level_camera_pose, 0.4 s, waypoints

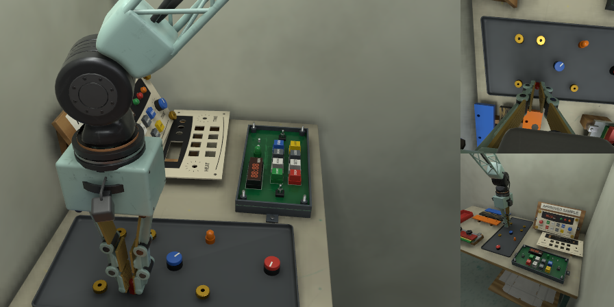R -153 561 490, 0 100 0, 99 0 -12, 12. Base. Camera 604, 0 56 83, 100 0 0
R462640372500600500599500488012 B500500500

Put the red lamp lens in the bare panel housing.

R467627382500600500599500488000
